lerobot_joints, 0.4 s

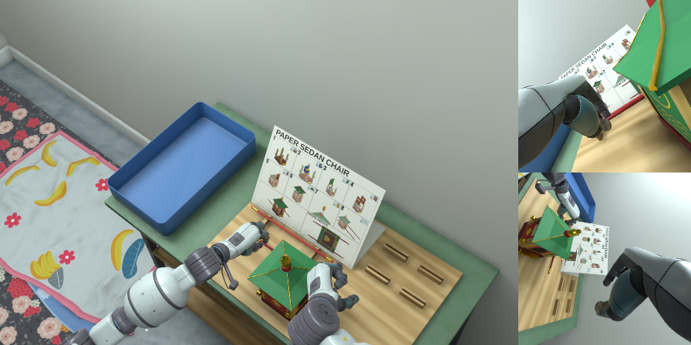R joints 111 53 -71 130 48 -75 8, 690 -131 393, 60 -34 -72, 55 83 6, 23, tips 21 27 153, 23 88 154, 8 55 93. L joints 41 32 -18 111 9 -52 27, 800 242 91, 50 -2 -87, -86 9 -50, 3, tips 21 -47 153, 29 -70 154, 6 -70 155. Torso joints 462. Base. Camera 97 -447 1761, 44 41 -80, 60 -80 -8
{"right_j1.pos": 111.0, "right_j2.pos": 52.8, "right_j3.pos": -71.3, "right_j4.pos": 130.2, "right_j5.pos": 47.9, "right_j6.pos": -75.4, "right_j7.pos": 8.2, "right_grip.pos": 20, "right_thumb_x.pos": 20.9, "right_thumb_y.pos": 27.4, "right_thumb_z.pos": 152.9, "right_index_x.pos": 22.7, "right_index_y.pos": 87.7, "right_index_z.pos": 154.3, "right_middle_x.pos": 8.5, "right_middle_y.pos": 54.7, "right_middle_z.pos": 93.1, "left_j1.pos": 41.2, "left_j2.pos": 31.9, "left_j3.pos": -18.1, "left_j4.pos": 111.1, "left_j5.pos": 9.4, "left_j6.pos": -51.9, "left_j7.pos": 26.9, "left_grip.pos": 2, "left_thumb_x.pos": 21.3, "left_thumb_y.pos": -47.2, "left_thumb_z.pos": 153.5, "left_index_x.pos": 29.4, "left_index_y.pos": -70.4, "left_index_z.pos": 154.3, "left_middle_x.pos": 6.1, "left_middle_y.pos": -70.0, "left_middle_z.pos": 154.6, "t1.pos": 461.9, "forward.pos": 0.0, "left.pos": 0.0, "turn_left.pos": 0.0}

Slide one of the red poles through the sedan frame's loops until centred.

{"right_j1.pos": 111.1, "right_j2.pos": 52.7, "right_j3.pos": -71.3, "right_j4.pos": 130.2, "right_j5.pos": 47.9, "right_j6.pos": -75.4, "right_j7.pos": 8.2, "right_grip.pos": 20, "right_thumb_x.pos": 21.0, "right_thumb_y.pos": 27.2, "right_thumb_z.pos": 152.9, "right_index_x.pos": 21.8, "right_index_y.pos": 87.6, "right_index_z.pos": 154.1, "right_middle_x.pos": 8.4, "right_middle_y.pos": 54.5, "right_middle_z.pos": 92.5, "left_j1.pos": 41.6, "left_j2.pos": 29.6, "left_j3.pos": -19.2, "left_j4.pos": 111.7, "left_j5.pos": 7.0, "left_j6.pos": -53.5, "left_j7.pos": 27.3, "left_grip.pos": 0, "left_thumb_x.pos": 21.5, "left_thumb_y.pos": -60.4, "left_thumb_z.pos": 149.3, "left_index_x.pos": 29.2, "left_index_y.pos": -61.9, "left_index_z.pos": 151.4, "left_middle_x.pos": 6.4, "left_middle_y.pos": -64.4, "left_middle_z.pos": 152.3, "t1.pos": 461.9, "forward.pos": -0.2, "left.pos": 0.0, "turn_left.pos": 0.0}
